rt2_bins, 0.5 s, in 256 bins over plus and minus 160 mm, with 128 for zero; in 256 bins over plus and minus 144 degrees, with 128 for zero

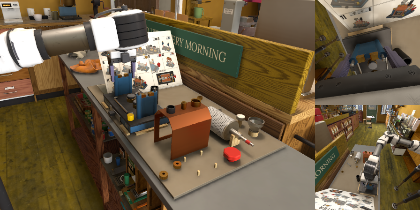R 613 381 133, 0 2 -100, 96 28 0, 83. Base. Camera 523 -588 494, 22 86 -46, 97 -24 2

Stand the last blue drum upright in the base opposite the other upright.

0 128 128 127 128 128 128 31 128 128 128
